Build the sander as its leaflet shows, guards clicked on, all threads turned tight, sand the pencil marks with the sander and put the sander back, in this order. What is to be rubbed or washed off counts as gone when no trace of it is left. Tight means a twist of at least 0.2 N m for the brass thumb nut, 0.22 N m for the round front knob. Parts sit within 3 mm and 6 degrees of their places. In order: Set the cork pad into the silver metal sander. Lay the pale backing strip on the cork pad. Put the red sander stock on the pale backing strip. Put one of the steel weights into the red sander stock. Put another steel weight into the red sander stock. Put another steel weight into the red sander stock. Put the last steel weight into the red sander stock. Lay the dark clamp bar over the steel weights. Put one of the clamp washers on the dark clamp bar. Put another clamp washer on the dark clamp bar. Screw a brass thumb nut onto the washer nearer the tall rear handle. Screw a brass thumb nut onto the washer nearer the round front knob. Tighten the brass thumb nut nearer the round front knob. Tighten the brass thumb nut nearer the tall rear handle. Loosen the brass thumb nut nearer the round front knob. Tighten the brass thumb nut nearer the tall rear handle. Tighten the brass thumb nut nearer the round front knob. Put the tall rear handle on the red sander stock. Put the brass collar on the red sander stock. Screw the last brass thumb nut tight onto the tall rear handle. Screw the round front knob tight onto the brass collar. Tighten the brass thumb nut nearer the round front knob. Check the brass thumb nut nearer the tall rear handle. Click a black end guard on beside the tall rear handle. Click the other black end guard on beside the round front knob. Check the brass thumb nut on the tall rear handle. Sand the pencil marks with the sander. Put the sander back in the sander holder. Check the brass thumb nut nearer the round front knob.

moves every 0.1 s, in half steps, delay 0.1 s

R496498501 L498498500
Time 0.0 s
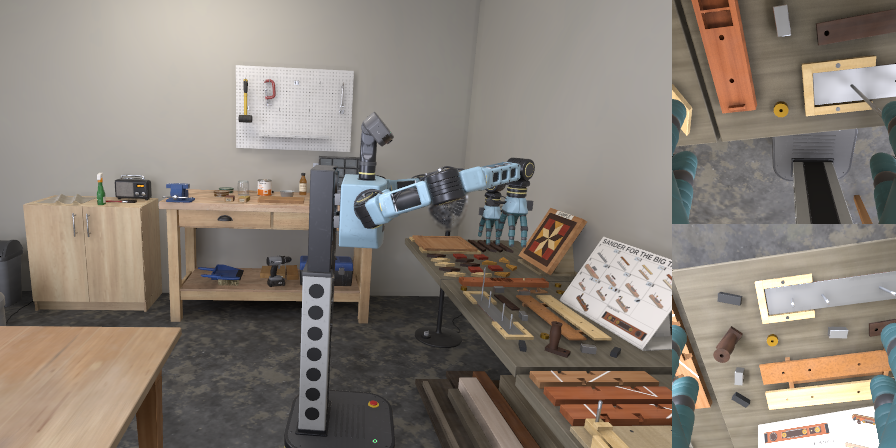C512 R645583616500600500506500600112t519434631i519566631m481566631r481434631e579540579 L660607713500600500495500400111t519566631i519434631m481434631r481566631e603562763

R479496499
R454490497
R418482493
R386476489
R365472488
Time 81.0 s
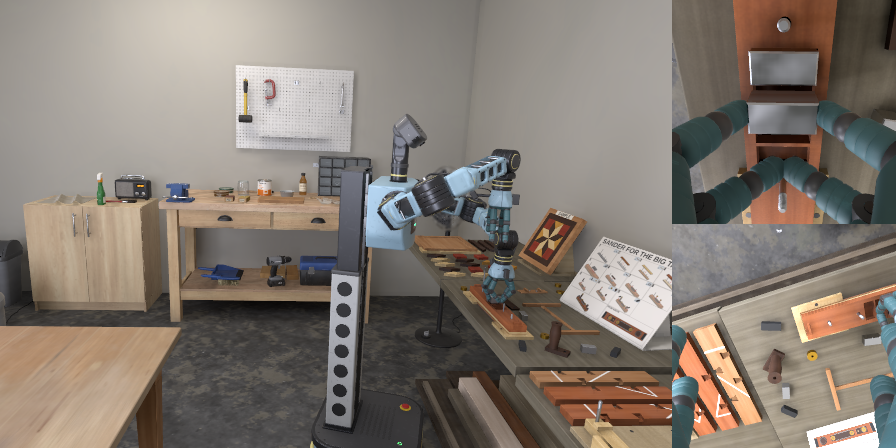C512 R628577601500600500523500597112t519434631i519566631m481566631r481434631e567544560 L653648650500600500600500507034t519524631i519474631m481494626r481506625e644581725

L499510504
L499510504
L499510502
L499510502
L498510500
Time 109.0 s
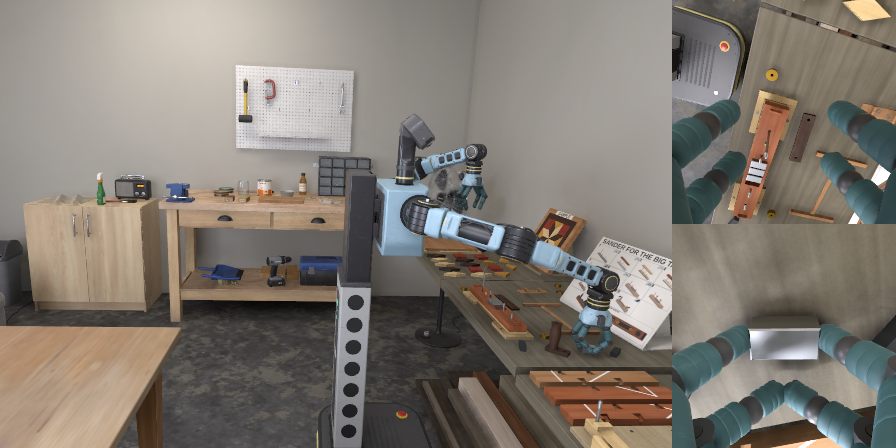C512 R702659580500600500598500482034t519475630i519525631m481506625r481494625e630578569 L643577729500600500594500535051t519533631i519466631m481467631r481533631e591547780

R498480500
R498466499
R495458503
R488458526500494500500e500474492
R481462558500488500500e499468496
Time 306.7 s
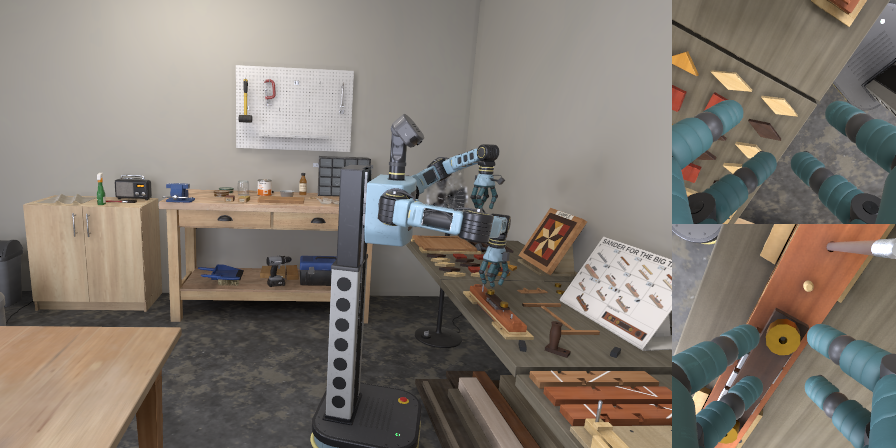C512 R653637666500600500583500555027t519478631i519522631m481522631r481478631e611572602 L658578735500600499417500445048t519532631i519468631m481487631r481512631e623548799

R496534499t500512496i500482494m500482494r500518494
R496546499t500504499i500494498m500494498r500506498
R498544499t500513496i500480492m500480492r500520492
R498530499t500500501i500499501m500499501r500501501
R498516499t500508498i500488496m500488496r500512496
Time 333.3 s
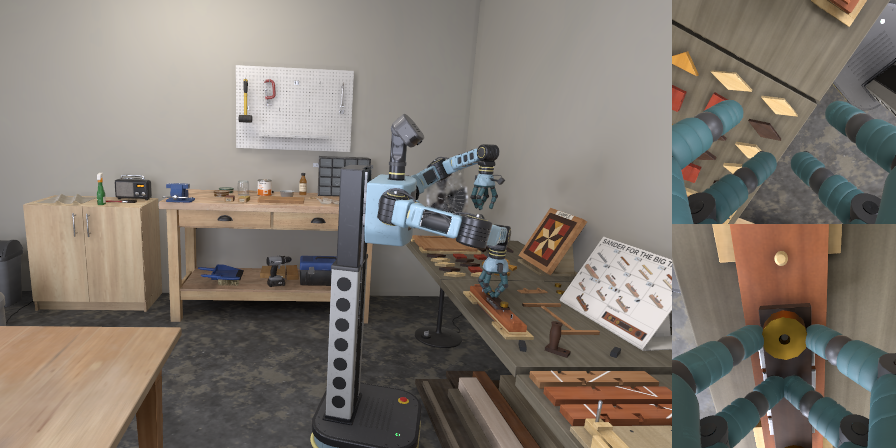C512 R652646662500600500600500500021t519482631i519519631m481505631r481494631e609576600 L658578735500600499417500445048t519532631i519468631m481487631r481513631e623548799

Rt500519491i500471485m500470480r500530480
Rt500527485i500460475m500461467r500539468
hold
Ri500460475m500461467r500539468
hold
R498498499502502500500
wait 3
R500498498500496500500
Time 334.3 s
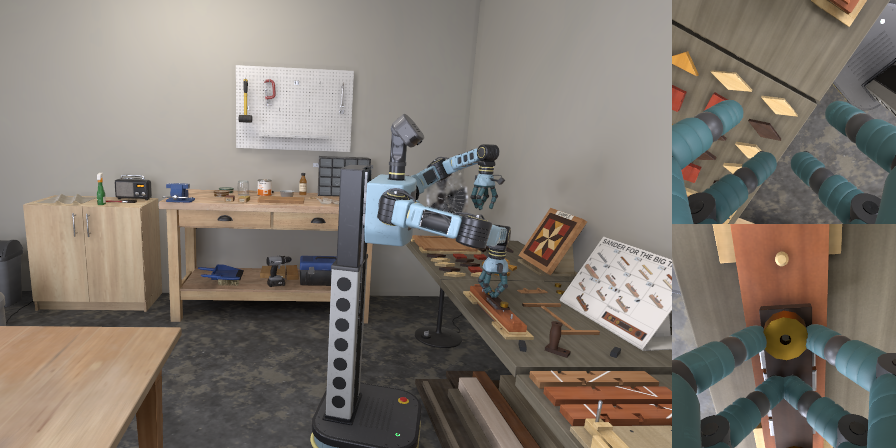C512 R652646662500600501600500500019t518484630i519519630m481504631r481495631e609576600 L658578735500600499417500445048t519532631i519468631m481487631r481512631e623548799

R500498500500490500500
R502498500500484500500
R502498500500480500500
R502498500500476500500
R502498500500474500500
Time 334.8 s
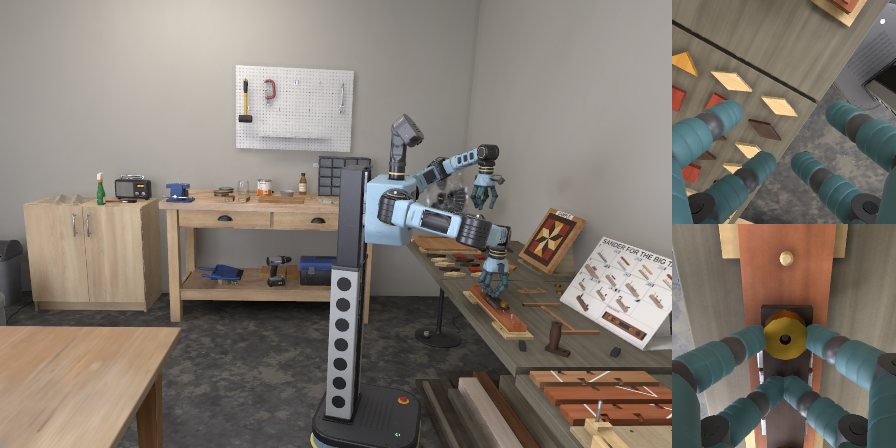C512 R653646661500600500599500511018t519484630i519518630m481504631r481495631e609576600 L658578735500600499417500445048t519532631i519468631m481487631r481513631e623548799

R504498499500472500500
R504498501500468500500
R504498501500466500500
R504498501500466500500
R504498501500466500500
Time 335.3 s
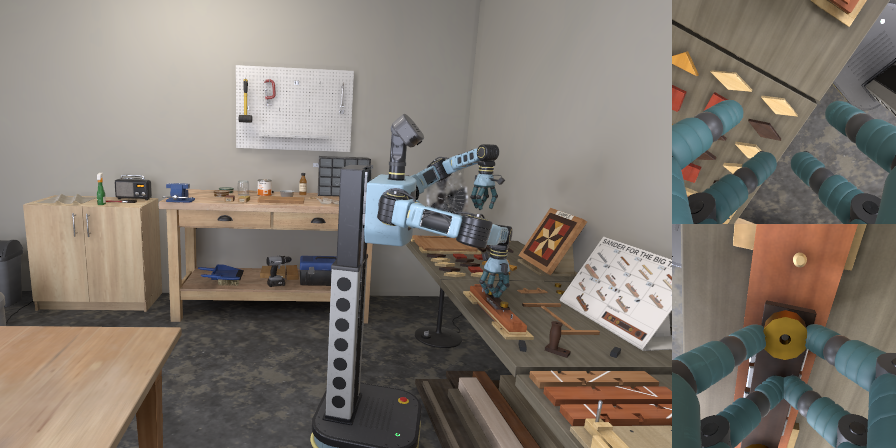C512 R654646662500600500595500532018t519484630i519518630m481504631r481495631e610576601 L658578735500600499417500445048t519532631i519468631m481487631r481513631e623548799

R502498501500466500500
R502498501500464500500
R502498501500464500500
R502498501500464500500
R503498503500464500500
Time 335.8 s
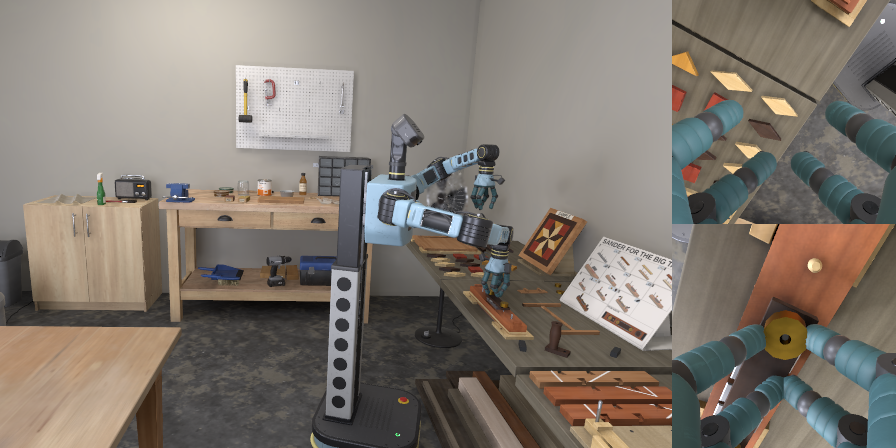C512 R655646662500600500585500553018t519484630i519518630m481504631r481495631e610576602 L658578735500600499417500445048t519532631i519468631m481487631r481512631e623548799

R503498503502466500500
R503498503502468500500
R500498502500476500500
hold
hold
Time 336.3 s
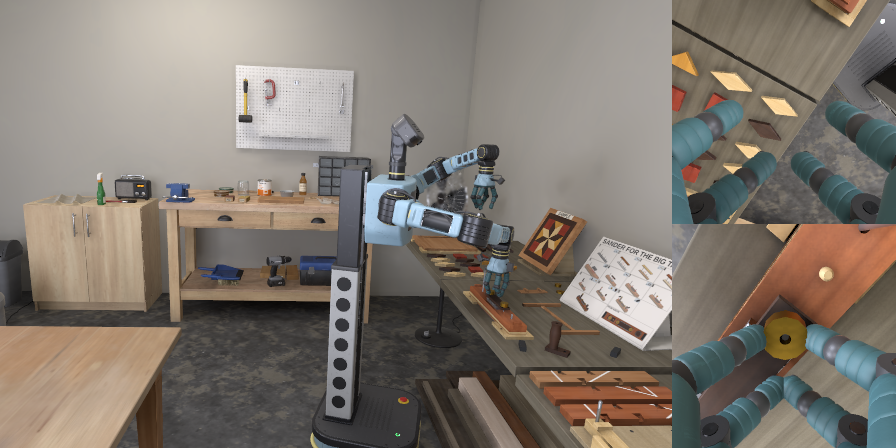C512 R655646663500600500573500569018t519484630i519518630m481504631r481495631e611575602 L658578735500600499417500445048t519532631i519468631m481487631r481513631e623548799

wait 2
Rt500519491i500468483m500469478r500531478
Rt500507498i500488496m500488494r500512494
Rt500499500i500501500m500501500r500499500
Rt500497500i500503500m500503500r500497500
Rt500496500i500505500m500505500r500495500
Rt500489500i500510500m500518499r500482499
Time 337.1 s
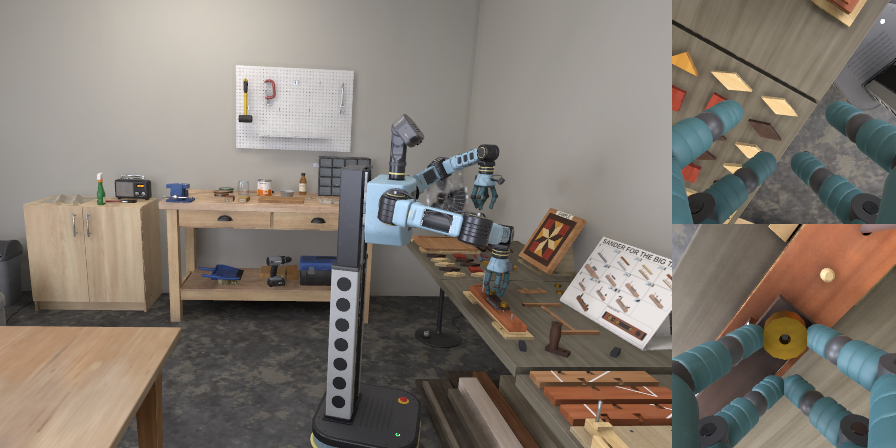C512 R655646663500600500572500569024t519481630i519521631m481507631r481492631e611575603 L658578735500600499417500445048t519532631i519468631m481487631r481512631e623548799

Rm500517500r500483500
Rt499496501i500503500
Rt499502501i500498500
hold
Rt500502500
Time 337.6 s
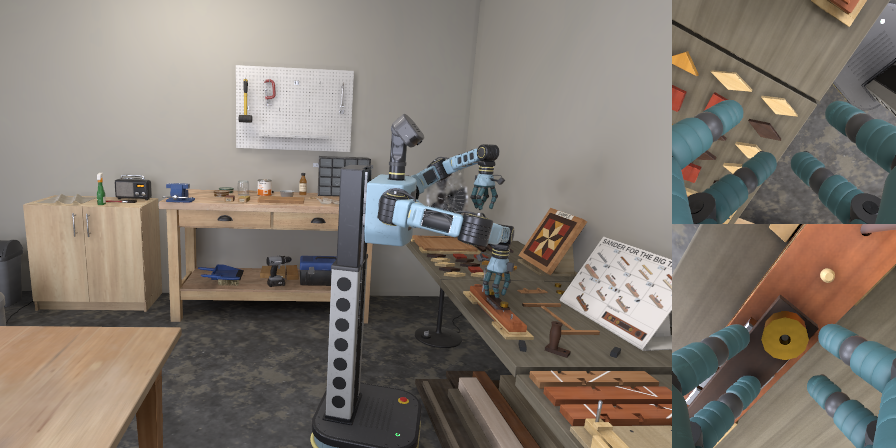C512 R655646663500600500572500569037t518474631i519527631m481524631r481475631e611575603 L658578735500600499417500445048t519532631i519468631m481487631r481513631e623548799

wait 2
R491496506
R484494512
R480494517
R480494519
R485496514
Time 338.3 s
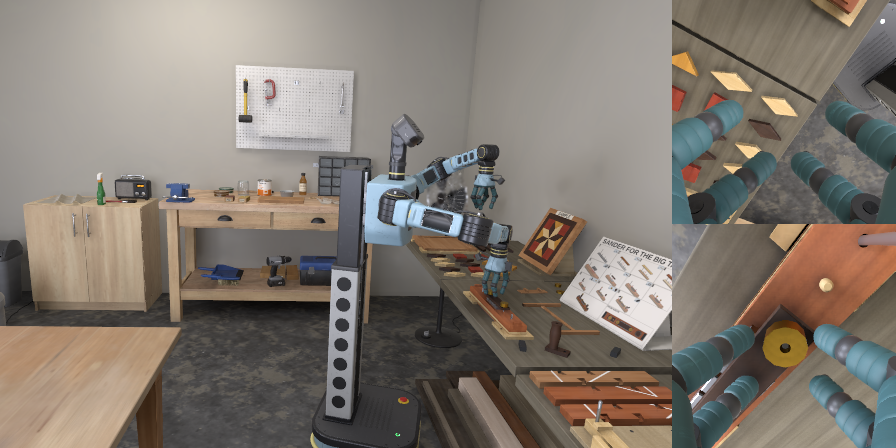C512 R654645665500600500572500569034t518475631i519526631m481525631r481475631e611575603 L658578735500600499417500445048t519532631i519468631m481487631r481512631e623548799

hold
hold
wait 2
Rt500505500i500496500m500494500r500506500
hold
Rt500505500i500496500m500494500
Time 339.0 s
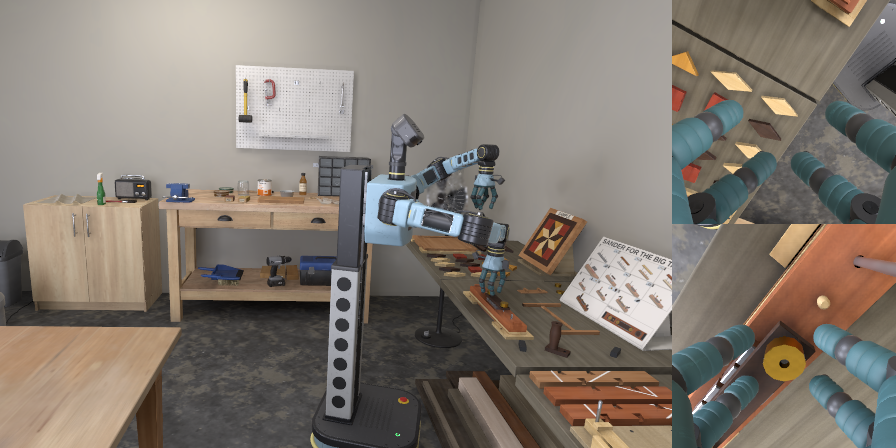C512 R652645666500600500572500569031t518477631i519524631m481523631r481477631e611575603 L658578735500600499417500445048t519532631i519468631m481487631r481512631e623548799

Rt500505500i500496500m500495500r500506500
Rt500504500i500496500r500504500
Ri500496500
Rt500501500i500499500m500498499
Rt500504499i500495499m500493498r500507498
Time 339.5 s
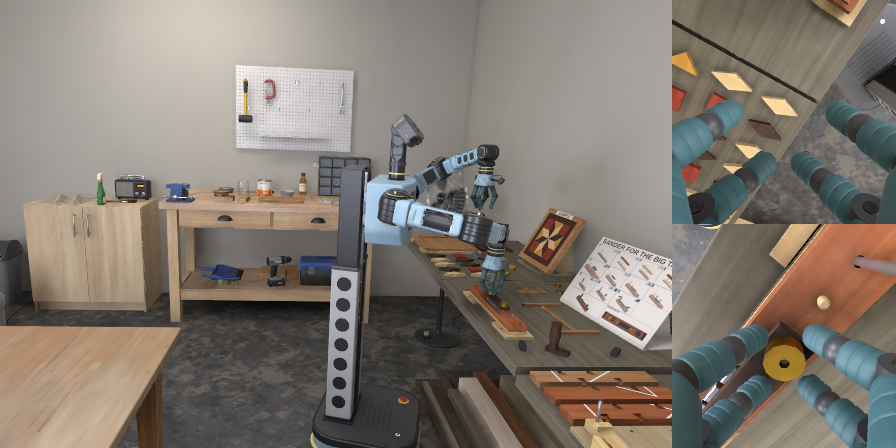C512 R652645666500600500572500569019t518483631i519518631m481516631r481484631e611575603 L658578735500600499417500445048t519532631i519468631m481487631r481512631e623548799

Rt500501500i500498500m500499500r500501500
Rm500501500r500499500
hold
Rr500498500
Rt500499500
hold
R498498499502502500500
R498498499502512500500t500505499i500494498m500493498r500507498
R498498499500532500500t500502500i500498500m500499500r500501500
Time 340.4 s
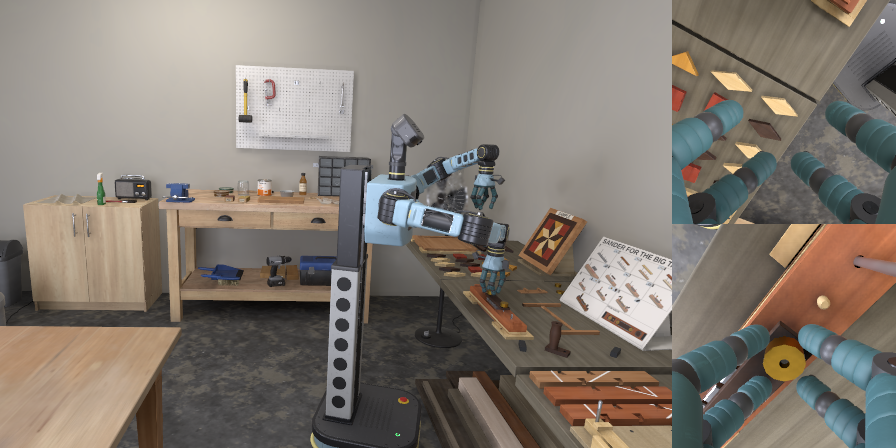C512 R652645666500600500573500569016t518484631i519516631m481516631r481484631e611575603 L658578735500600499417500445048t519532631i519468631m481487631r481513631e623548799

R498500499500570500500t500506498i500491497m500490497r500510497
R498500500500608500500t500499501i500501501m500502501r500498501
R498500500500636500500m500502501r500498501
R498498499500648500500t500497501
R496498499500652500500
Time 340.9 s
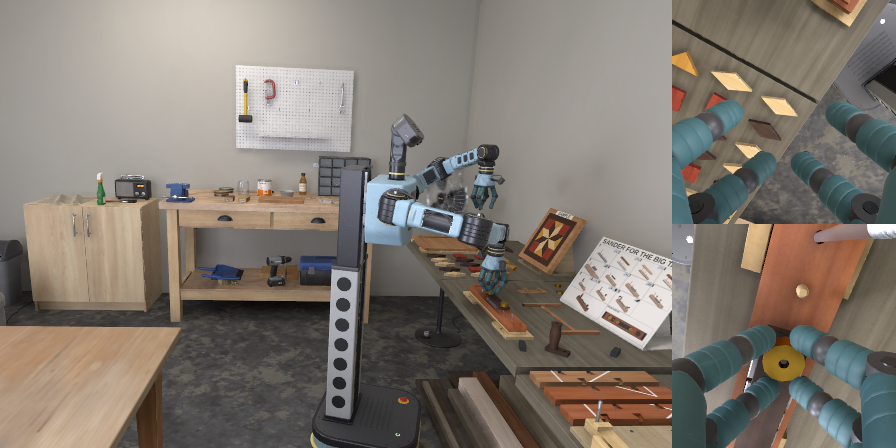C512 R652645666500600500599500516010t518486631i519513630m481513630r481487630e611576603 L658578735500600499417500445048t519532631i519468631m481487631r481512631e623548799

R496500499500654500500
R498500499500654500500
R498498499500654500500
R498498499500654500500
R498500499500654500500
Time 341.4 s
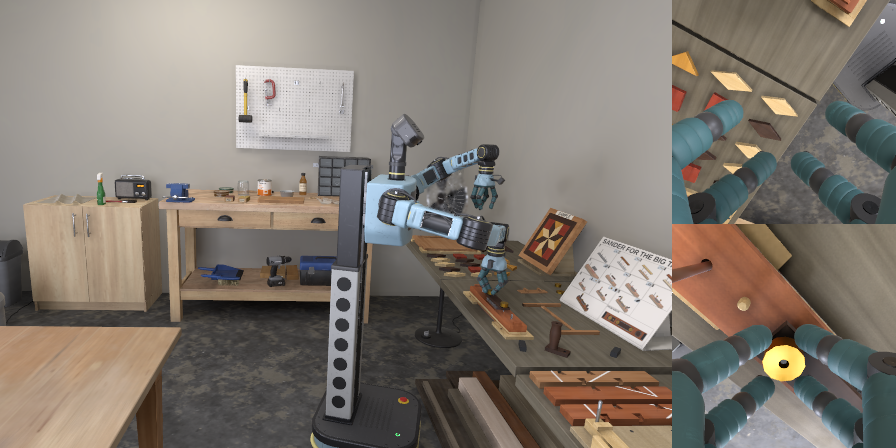C512 R652645666500600500563500423013t518485631i519514631m481514631r481486631e610579603 L658578735500600499417500445048t519532631i519468631m481487631r481512631e623548799

R498500499500654500500
R498500499500654500500
R498500499500654500500
R498498500500654500500
R498498500500654500500
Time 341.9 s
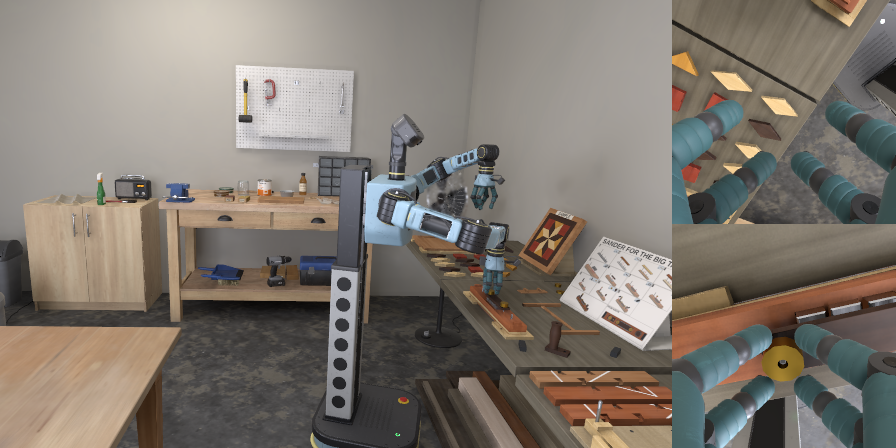C512 R652645666500600501464501407013t518485631i519514631m481514631r481486631e610581603 L658578735500600499417500445048t519532631i519468631m481487631r481512631e623548799

R498498499500654500500
R498500499500654500500
R498500499500654500500
R498500499500654502500
R498498500500654502500
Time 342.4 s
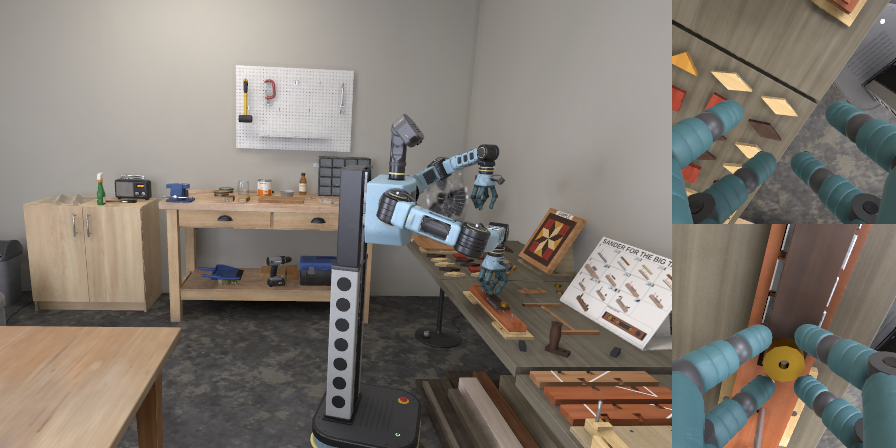C512 R652645666501600500401501485013t518485631i519514631m481514631r481486631e609585603 L658578735500600499417500445048t519532631i519468631m481487631r481512631e623548799

R498498500500654502500
R498500499500654500500
R498500499500654500500
R498500499500654500500
R498500499500656500500
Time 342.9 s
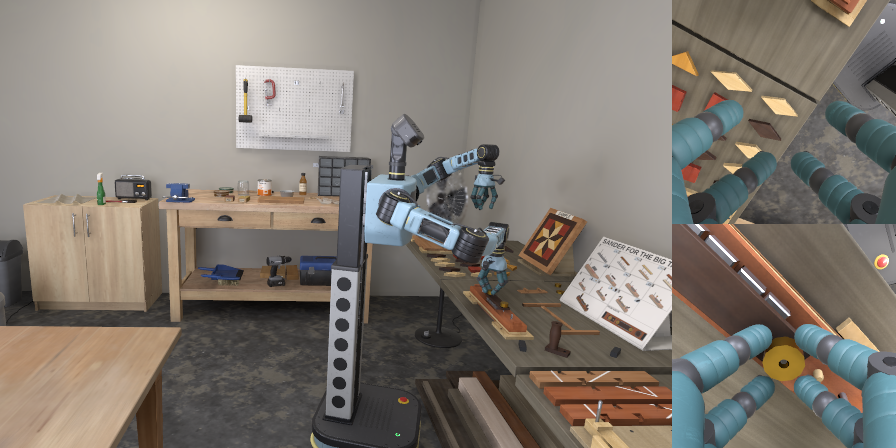C512 R652645666500600500439500579013t518485631i519514631m481514631r481486631e608589603 L658578735500600499417500445048t519532631i519468631m481487631r481512631e623548799

R498498499500648500500
R498500499500608500500
R498498499500562500500
R498500499
hold
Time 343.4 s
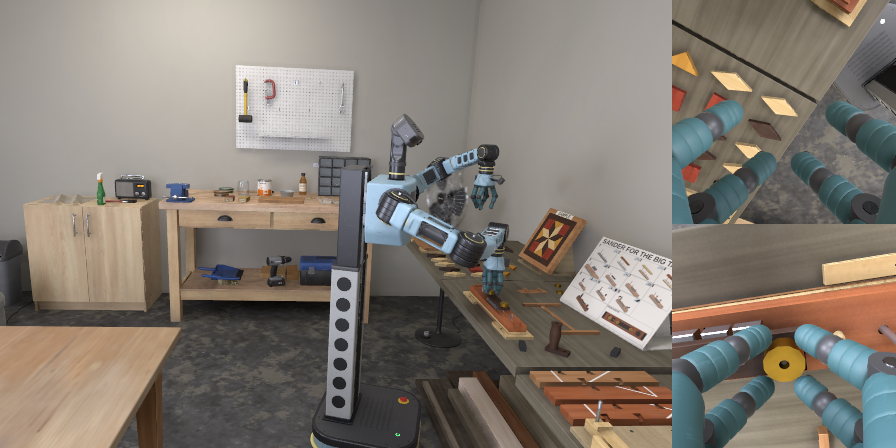C512 R652645666500600500512500599013t518485631i519514631m481514631r481486631e607592604 L658578735500600499417500445048t519532631i519468631m481487631r481512631e623548799

hold
hold
R498498499500486500500t500505500i500496500m500495500r500505500
R498498499500468500500
R498498499500428500500i500496500
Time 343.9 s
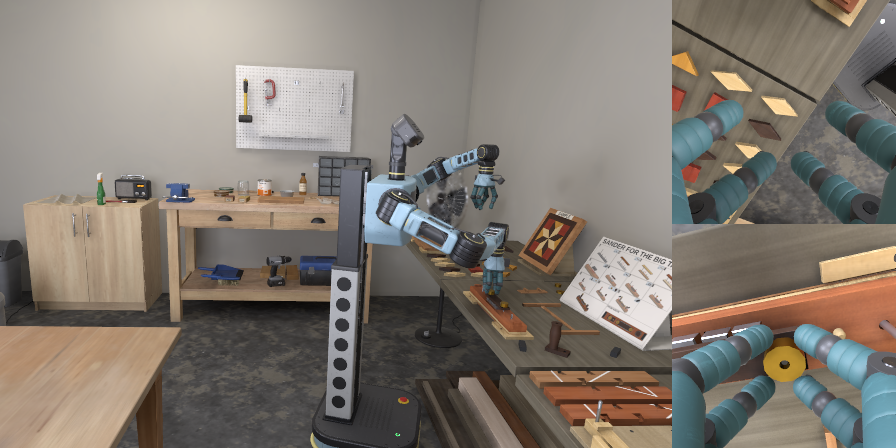C512 R652645666500600500508500600007t518489631i519512631m481512631r481489631e607591604 L658578735500600499417500445048t519532631i519468631m481487631r481513631e623548799

R498498499500392500500t500505500i500496500m500495500r500505500
R498500499500364500500t500505500i500496500m500498500r500505500
R498500499500352500500t500505500i500496500m500501500r500505500
R498498499500348500500i500495500
R498498500500348500500t500502499i500497499m500496499r500503499
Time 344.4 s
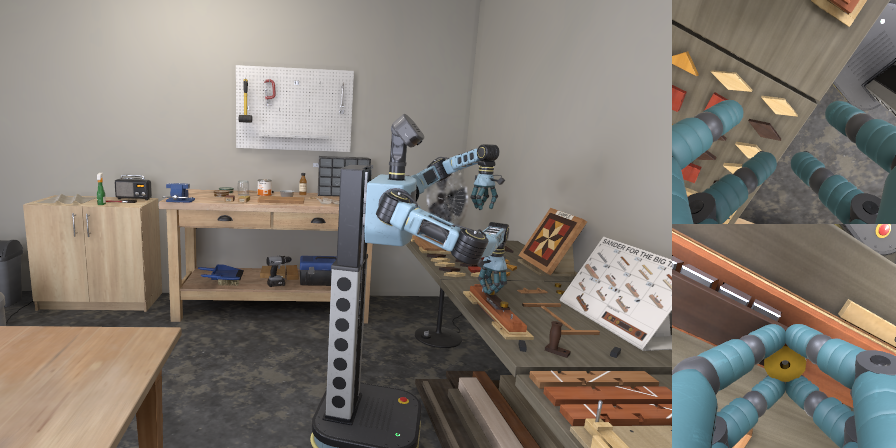C512 R652645666500600500430500571000t519494631i519508631m481509631r481493632e608588603 L658578735500600499417500445048t519532631i519468631m481487631r481512631e623548799

R496498501500346500500t500505498i500492497m500490497r500509496
R496498499500346500500t500508496i500487493m500485494r500514493
R498498499502346500500i500487493m500487494r500514493
R498498499502346500500t500508496i500487494
R498498499500346498500
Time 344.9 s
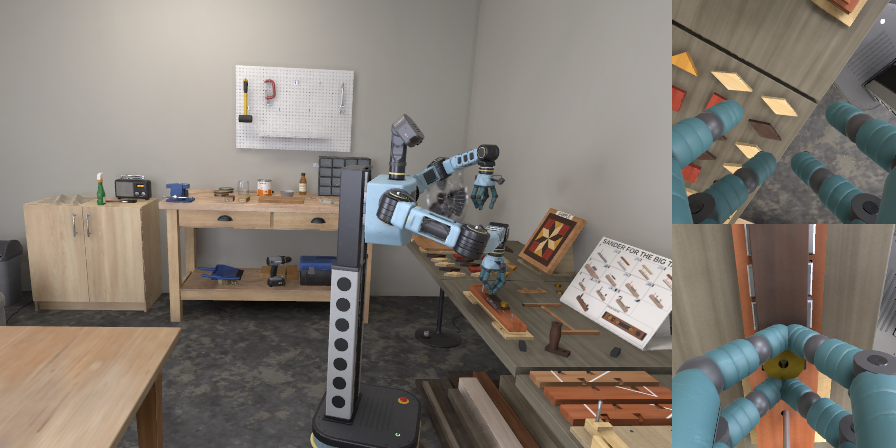C512 R652645666500600500403500475000t519498629i519507631m481503629r481494631e609584603 L658578735500600499417500445048t519532631i519468631m481487631r481513631e623548799

R498498499500346498500t499504498i500489495m500492496r500512494
R498500499500346498500t499503498i500490495m500493497r500511495
R498500500500346500500t499505498i500488495m500492497r500512495
R498500499500346500500i500488494m500491496r500513494
R498500499500344500500t500505498i500487494r500514493
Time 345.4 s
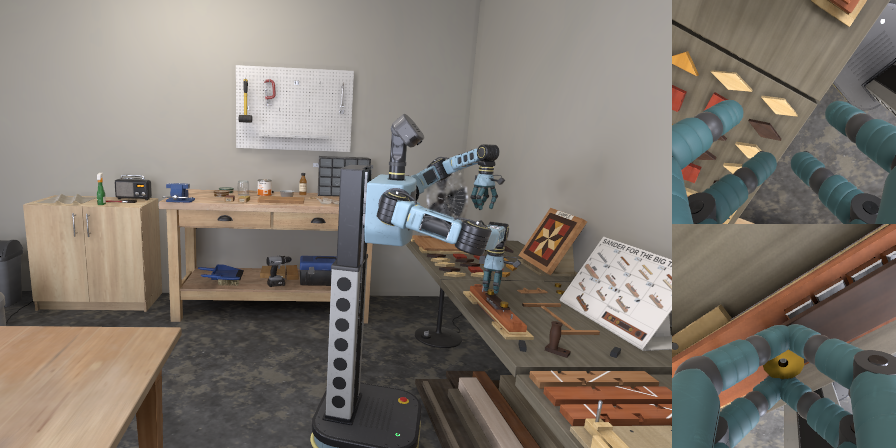C512 R652645666500600500474500403000t519499629i519508631m481503629r481493632e610581603 L658578735500600499417500445048t519532631i519468631m481487631r481512631e623548799

R498500499500344500500
R498502500500344500500
R496502501502346500500
R498500499502346500500
R498500499500346500500
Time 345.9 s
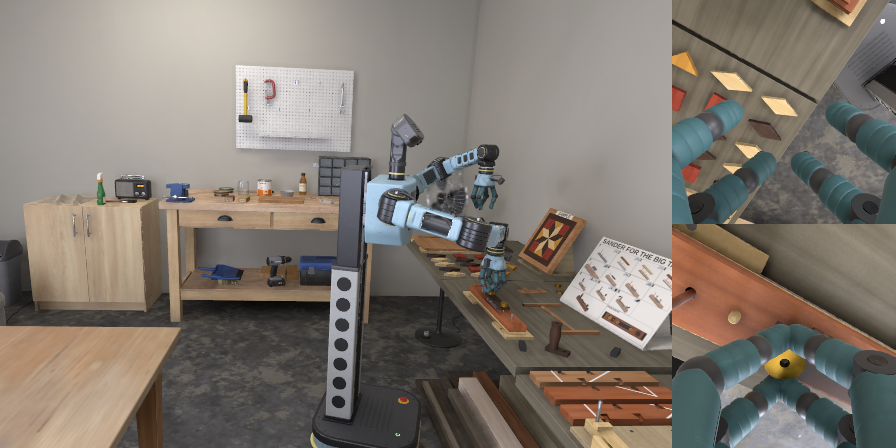C512 R652645666500600500571500430000t519499629i519507631m481502629r481493632e610579603 L658578735500600499417500445048t519532631i519468631m481487631r481512631e623548799

R500500498500346500500
R500500498500346500500
R500500498500346500500
R498500499500346500500
R498502499500352500500
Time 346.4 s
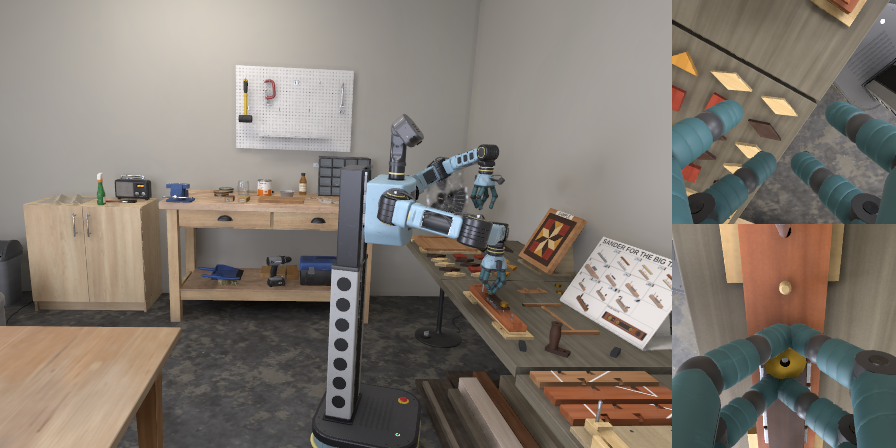C512 R652645666500600500596500527000t520498629i519509632m481502629r481492632e611577603 L658578735500600499417500445048t519532631i519468631m481487631r481512631e623548799

R498502499500392500500
R498502500500436500500
hold
hold
hold
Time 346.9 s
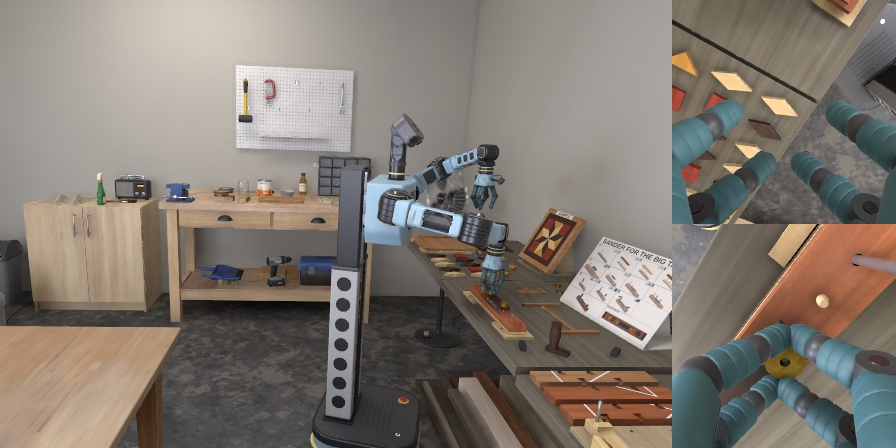C512 R652645666500600500573500569000t520498629i519509632m481502629r481492632e611576603 L658578735500600499416500445048t519532631i519468631m481487631r481513631e623548799

hold
hold
R498500499500500500500
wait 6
Ri500486493
Rt499504498i500487494m500493496r500514493
Rt499499499i500493496m500499498r500508495
Rt499490500i500502498m500508500r500498498
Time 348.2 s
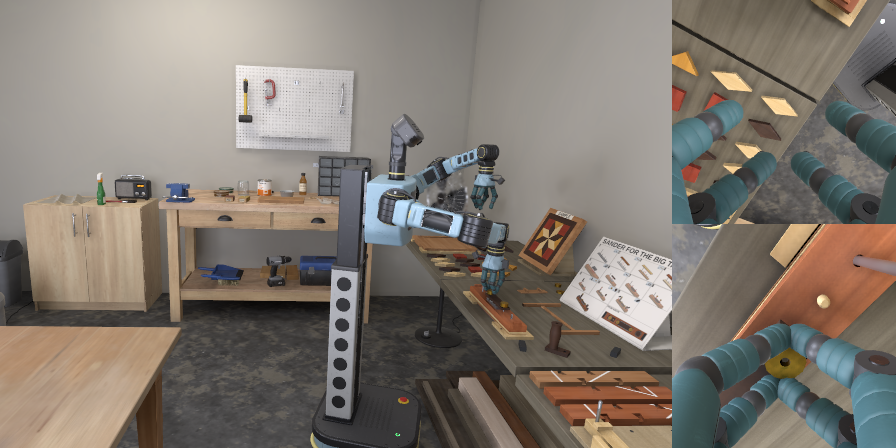C512 R652645666500600500573500569000t519497629i519509632m481503629r481492632e611576603 L658578735500600499417500445048t519532631i519468631m481487631r481512631e623548799

Rt499486502i500508500m500514502r500492500
Ri500509500m500514502r500491500
R498498500t500493501i500508501m500512503r500494500
Rt500498500i500503500m500505501
Rm500501501
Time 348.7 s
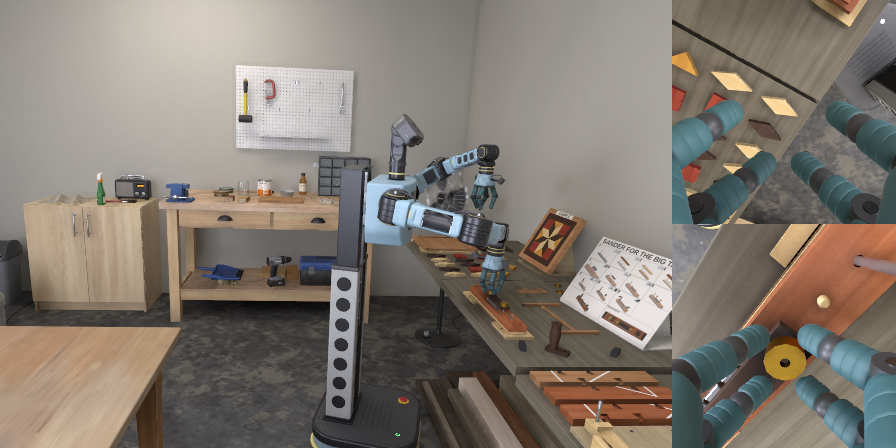C512 R652645666500600500572500569017t519484631i519517631m481517631r481484631e611576603 L658578735500600499417500445048t519532631i519468631m481487631r481512631e623548799

Rt500501500i500499500m500499500
Rr500501500
Ri500499500
Ri500499500m500499500
Rt500501500i500498500m500498500r500501500
R498500499500508500500
R498502499500524500500i500499500m500499500
R498502499500556500500
R498502500502594500500
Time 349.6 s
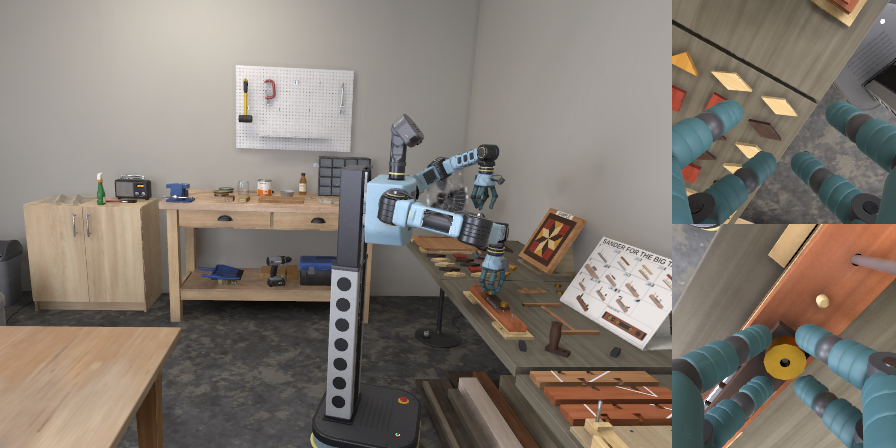C512 R652645666500600500577500564013t519485631i519515631m481515631r481485631e611576603 L658578735500600499417500445048t519532631i519468631m481487631r481512631e623548799

R498500500502626500500
R498500499500644500500
R498500499500652500500
R498500499500654500500
R498500499500654500500
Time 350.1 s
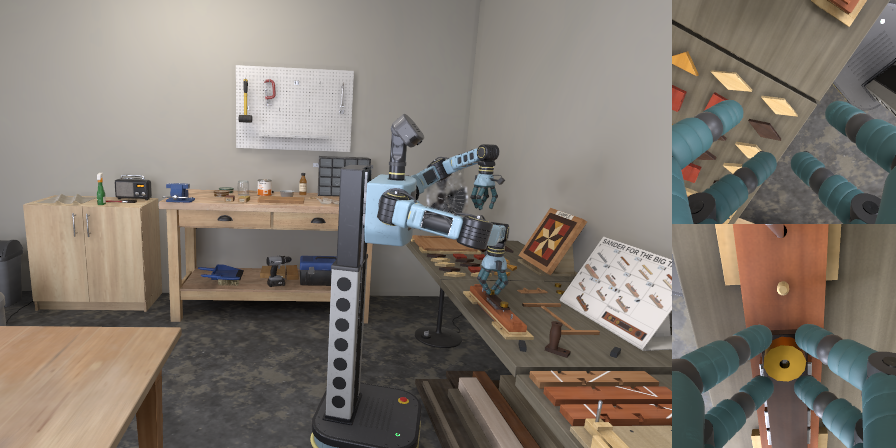C512 R652645666500600500598500482013t519485631i519515631m481515631r481485631e611578603 L658578735500600499417500445048t519532631i519468631m481487631r481513631e623548799

R498500499500654500500
R498500499500654500500
R498500499500654500500
R498500499500654500500
R498500499500654500500
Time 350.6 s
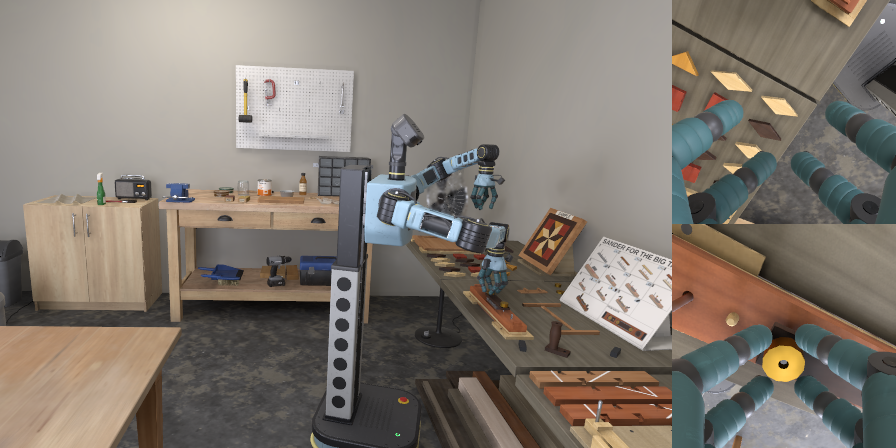C512 R652645666500600500533500406013t519485631i519515631m481515631r481485631e610581603 L658578735500600499417500445048t519532631i519468631m481487631r481513631e623548799

R498500500500654500500
R498500499500654500500
R498500500500654500500
R498498499500654500500
R498500499500654500500
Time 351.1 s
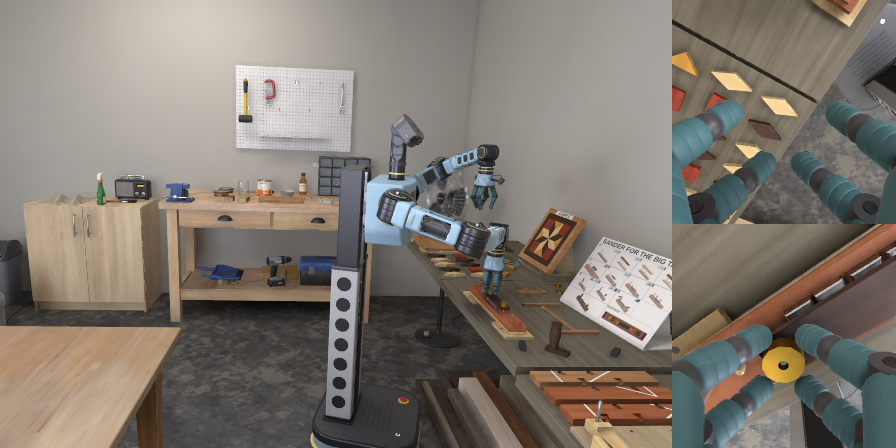C512 R652645666500600501434501425013t519485631i519515631m481515631r481485631e609584603 L658578735500600499417500445048t519532631i519468631m481487631r481513631e623548799

R498500499500654500500
R498500499500654500500
R498500500500654502500
R498498499500654502500
R498500500500654502500
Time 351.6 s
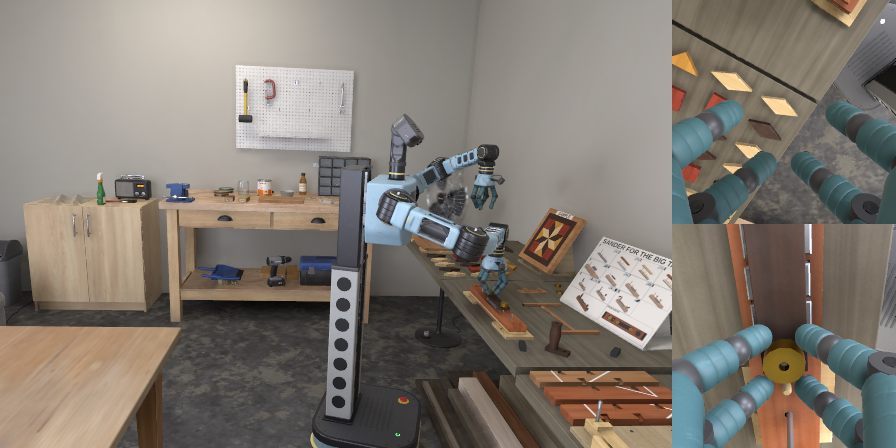C512 R652646666500600500402500520013t519485631i519515631m481515631r481485631e608588603 L658578735500600499417500445048t519532631i519468631m481487631r481512631e623548799

R498500499500654500500
R498500499500654500500
R498500499500654500500
R498498499500654502500
R498500499500624500500
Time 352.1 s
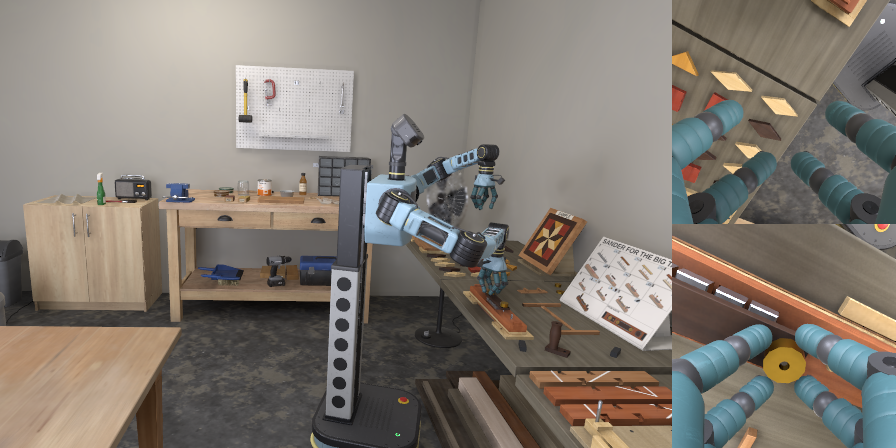C512 R652646666500600500469500595013t519485631i519515631m481515631r481485631e607592604 L658578735500600499417500445048t519532631i519468631m481487631r481513631e623548799

R498498499500580500500
hold
hold
hold
hold
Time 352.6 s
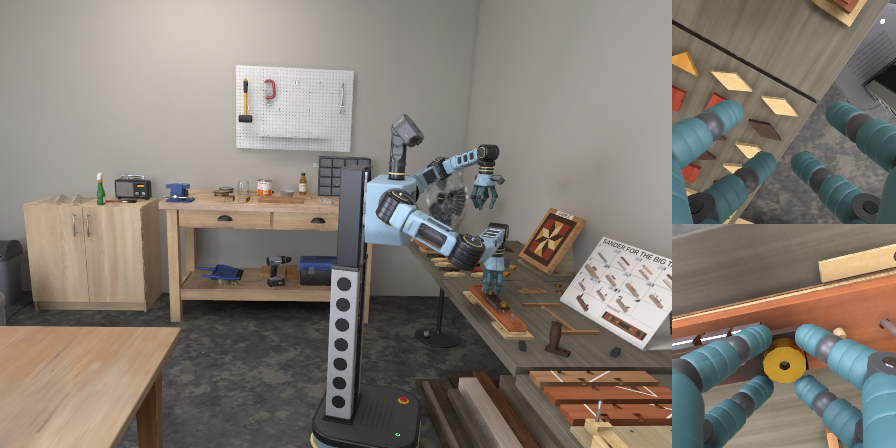C512 R652645666500600500514500599013t519485631i519515631m481515631r481485631e606594605 L658578735500600499417500445048t519532631i519468631m481487631r481513631e623548799

R498500499500486500500t500504500i500495500m500496500r500504500
R498500499500466500500
R498498499500428500500t500504500i500495500m500496500r500504500
R500498498500392500500t500504500i500495500m500496500r500505500
R500498498500366500500t500504500i500495500m500496500
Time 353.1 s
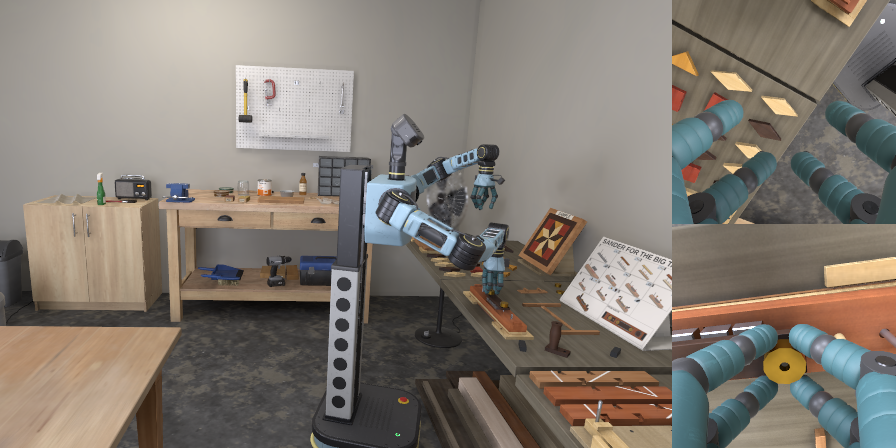C512 R652645666500600500492500600004t519489631i519510631m481511631r481489631e607592604 L658578735500600499417500445048t519532631i519468631m481487631r481512631e623548799

R498498499500352500500t500504500i500495500m500496500r500504500
R498498499500348500500t500505500m500496500r500505500
R498498499500346500500t500501499i500496498m500499499r500502499
R498498499500346498500t500504498i500491496m500493497r500508497
R498498499502346500500t500508496i500485493m500488494r500513494
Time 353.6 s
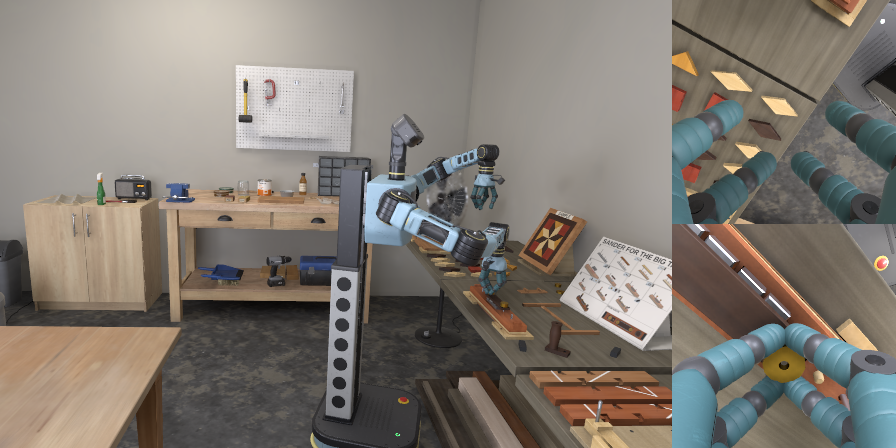C512 R652645666500600500411500547000t519493631i519507632m481507631r481493631e608588604 L658578735500600499417500445048t519532631i519468631m481487631r481512631e623548799

R498498499502346500500t500509496i500484492m500487494r500514493
R498498499500346500500i500485493
R498498499500346498500i500485493
R498496499500346498500
R498498499501346498500r500514494
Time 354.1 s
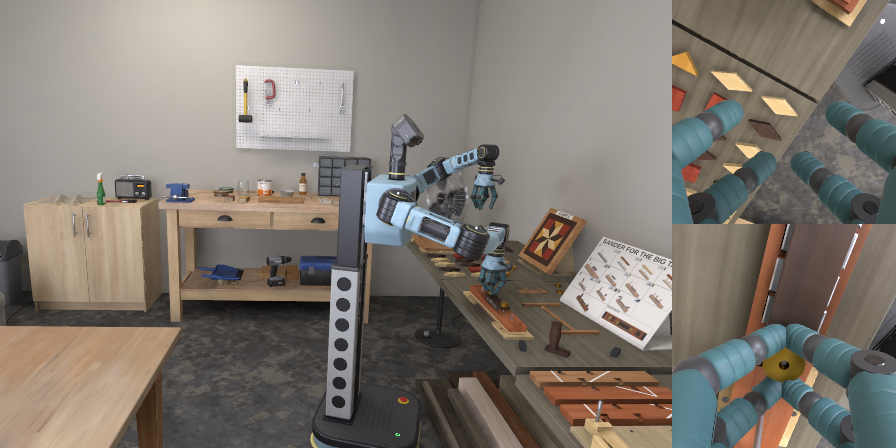C512 R652645666500600500416500446000t519497629i519505631m481502629r481495630e609584603 L658578735500600499417500445048t519532631i519468631m481487631r481513631e623548799

R498498499502346500500
R498498499500346500500
R498498499500346500500
R498498500500346500500
R498500499500346500500m500491496
